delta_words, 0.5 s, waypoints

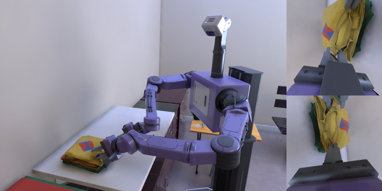R -139 535 929, -87 49 2, -49 -87 11, 2. L -200 524 813, -76 50 41, 45 86 -22, 26. Base. Camera 610, 0 30 95, 100 0 0

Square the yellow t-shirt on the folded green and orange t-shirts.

R right 0 tipaway 0 close 2 L right 8 up 2 near 4 tipaway 1 tipleft 2 B500500500
